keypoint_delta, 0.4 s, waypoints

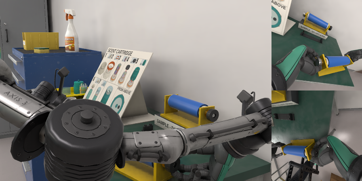R 89 286 579, -93 24 29, 33 89 33, 30, tips 15 24 124, 24 69 125, 5 69 125, -10 43 56, -22 42 51. L -88 283 754, 56 50 -66, -68 -17 -71, 24, tips 15 -26 124, 22 -64 126, 4 -64 125, -12 -58 122, -27 -60 109. Base. Camera 342, 0 20 98, 100 0 0

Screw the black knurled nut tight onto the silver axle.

R497491496500517501513516514t499498500i500501500m500502500r500500500l500499500 L500500500510503510490498489t501473491i498520493m500508497r500500500l500500500 B500500500
